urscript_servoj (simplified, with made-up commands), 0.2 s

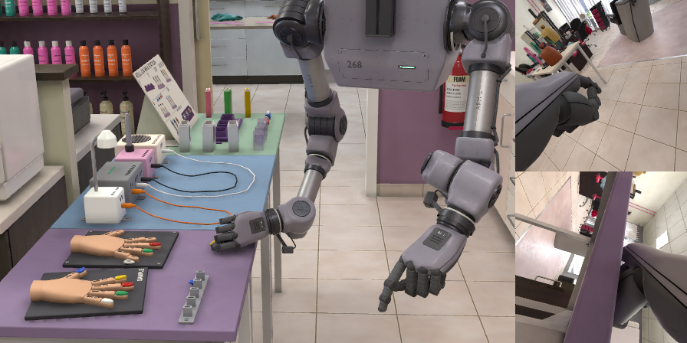R joints -36 -2 89 -114 -53 60, 246 -366 8, 9 -95 -28, 99 5 17, 6, tips 16 31 108, 22 60 109, 5 44 68, -12 41 60, -27 39 54. L joints 23 1 94 22 -79 -20, 598 211 125, 4 -12 -99, -91 42 -9, 0, tips 27 -83 88, 26 -110 121, 5 -41 64, -11 -37 59, -27 -37 55. Torso joints 498. Base. Camera 1790 492 739, -86 -41 -30, -42 91 -2
right: servoj([-0.6333, -0.0278, 1.5523, -1.9890, -0.9197, 1.0460])
right: rq_move(239)
right: set_thumb([0.016, 0.031, 0.108])
right: set_index([0.022, 0.060, 0.109])
right: set_middle([0.005, 0.044, 0.068])
right: set_ring([-0.012, 0.041, 0.060])
right: set_little([-0.027, 0.039, 0.054])
left: servoj([0.3985, 0.0255, 1.6376, 0.3810, -1.3818, -0.3505])
left: rq_move(255)
left: set_thumb([0.027, -0.083, 0.088])
left: set_index([0.026, -0.110, 0.121])
left: set_middle([0.005, -0.041, 0.064])
left: set_ring([-0.011, -0.037, 0.059])
left: set_little([-0.027, -0.037, 0.055])
set_torso([0.498])
set_base([0.000, 0.000, 0.0000])

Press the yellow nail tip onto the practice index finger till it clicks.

right: servoj([-0.6345, -0.0301, 1.5548, -1.9889, -0.9176, 1.0423])
right: rq_move(249)
right: set_thumb([0.017, 0.033, 0.107])
right: set_index([0.022, 0.056, 0.108])
right: set_middle([0.005, 0.044, 0.067])
right: set_little([-0.028, 0.039, 0.054])
left: servoj([0.3979, 0.0263, 1.6393, 0.3815, -1.3831, -0.3500])
left: set_index([0.027, -0.111, 0.121])
left: set_middle([0.005, -0.040, 0.064])
left: set_ring([-0.011, -0.038, 0.059])
